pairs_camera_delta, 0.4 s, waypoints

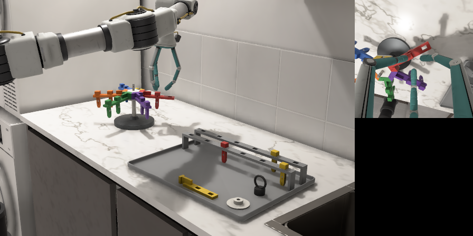R -62 -113 1766, -10 95 28, 43 30 -85, 32, tips 0 -22 199, 20 12 199, -19 11 199. Base. Camera 588, 0 -95 -31

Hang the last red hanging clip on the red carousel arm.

position x=+70 y=+46 z=-121 rotation rx=+1.0 ry=-5.0 rz=-3.3 grip=-1 thumb thumb_x=+0 thumb_y=+0 thumb_z=-1 index index_x=+0 index_y=+0 index_z=+0 middle middle_x=+0 middle_y=+0 middle_z=+0 | base forward=+0 left=+0 turn_left=+0.0
